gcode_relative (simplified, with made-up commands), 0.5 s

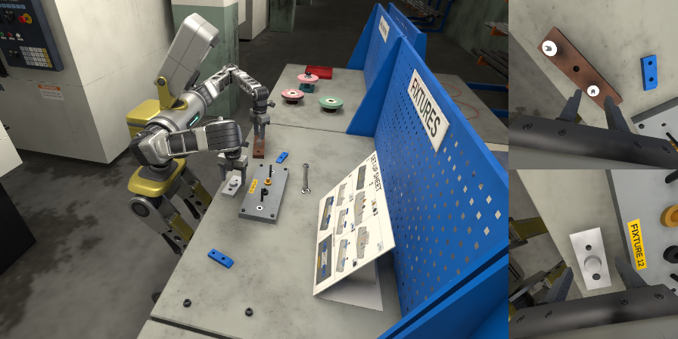R 268 -15 45, 0 0 -100, 99 -12 0, 76. L 298 312 86, 0 0 -100, 71 -71 0, 42. Base. Camera 574 -933 797, -19 79 -59, 97 24 2

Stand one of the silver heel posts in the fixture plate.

T1 G91 G1 X0.3 Y0.9 Z-25.3
